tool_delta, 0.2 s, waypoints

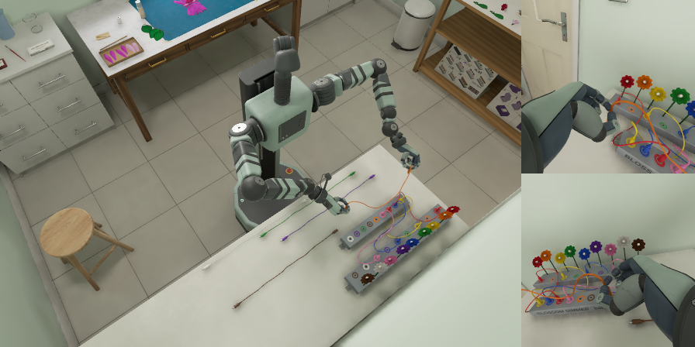R 330 1393 651, 84 50 21, 25 -1 -97, 0, tips 14 30 90, 16 44 92, 5 38 55, -8 35 49. L 625 1400 827, -8 49 -87, -100 -1 9, 0, tips 14 -30 91, 16 -45 92, 5 -37 56, -9 -35 49. Base. Camera 1570, -2 86 50, 100 3 0

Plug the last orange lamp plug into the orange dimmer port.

R500501502t500504498i501496498m500500500r500500500 L499498501500500500501t501496498i501504498m500500500r500500499 B499500500
